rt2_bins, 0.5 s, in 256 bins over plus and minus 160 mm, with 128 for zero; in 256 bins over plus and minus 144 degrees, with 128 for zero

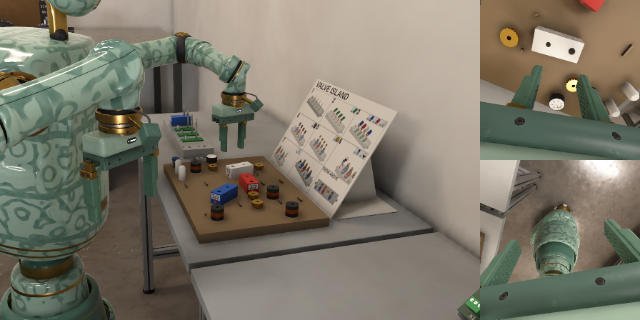R 311 -340 182, 0 0 -100, -50 -86 0, 110. L 442 269 82, -1 1 -100, -79 -61 0, 46. Base. Camera 531 -1057 520, -5 94 -34, 100 6 3

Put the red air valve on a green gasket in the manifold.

0 128 128 128 128 128 128 0 164 54 116 128 128 114 148 128 128 128
